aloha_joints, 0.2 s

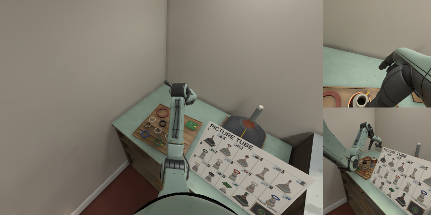R joints -19 31 96 -17 -90 49, 739 196 188, 15 27 -95, 87 -50 0, 79, tips 20 -10 148, 20 122 149, 8 53 90, -13 48 79. Torso joints 599. Base. Camera 102 35 819, 62 30 -72, 43 -90 0
[-0.338, 0.548, 1.671, -0.297, -1.571, 0.862, 0.68, 0.020, -0.010, 0.148, 0.020, 0.122, 0.149, 0.008, 0.053, 0.090, -0.013, 0.048, 0.079, 0.599, 0.000, 0.000, 0.000]

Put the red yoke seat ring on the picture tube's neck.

[-0.427, 0.539, 1.565, -0.391, -1.475, 1.085, 0.68, 0.020, -0.010, 0.149, 0.020, 0.123, 0.150, 0.008, 0.053, 0.090, -0.014, 0.048, 0.079, 0.599, 0.000, 0.000, 0.000]
